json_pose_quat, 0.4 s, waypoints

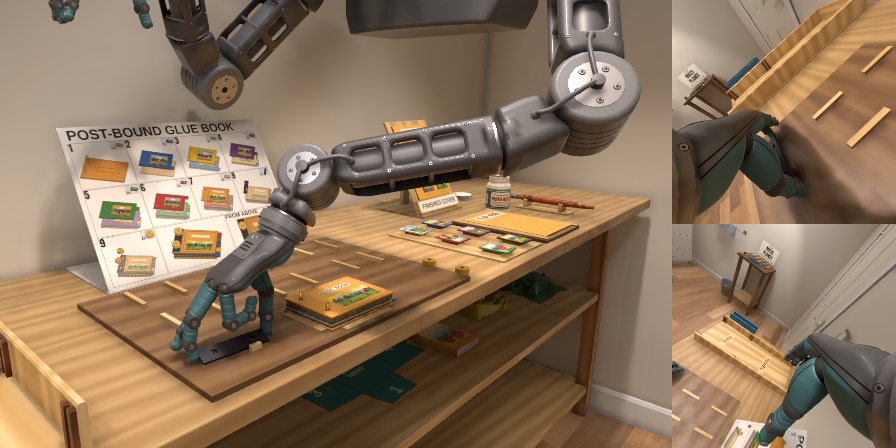R 506 -214 432, 0 0 -100, 100 0 0, 96, tips 15 -12 123, 21 106 124, 4 106 125, -13 107 122. L 503 69 24, -1 3 -100, -98 20 1, 96, tips 20 -8 126, 24 -127 113, 4 -115 124, -10 -40 66. Base. Camera 883 596 333, -71 -67 -24, -69 73 0
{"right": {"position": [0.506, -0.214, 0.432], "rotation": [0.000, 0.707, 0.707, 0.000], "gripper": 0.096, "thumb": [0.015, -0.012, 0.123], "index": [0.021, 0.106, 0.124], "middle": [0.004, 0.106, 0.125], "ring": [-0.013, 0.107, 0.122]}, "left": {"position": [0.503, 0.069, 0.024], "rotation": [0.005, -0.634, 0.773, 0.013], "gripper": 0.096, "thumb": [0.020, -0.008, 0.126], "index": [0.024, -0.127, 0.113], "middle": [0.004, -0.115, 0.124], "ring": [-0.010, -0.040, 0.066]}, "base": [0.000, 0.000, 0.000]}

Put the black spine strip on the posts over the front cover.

{"left": {"position": [0.502, 0.068, 0.023], "rotation": [0.005, -0.634, 0.773, 0.012], "gripper": 0.095, "thumb": [0.021, -0.004, 0.125], "index": [0.024, -0.127, 0.114], "middle": [0.004, -0.109, 0.126]}}
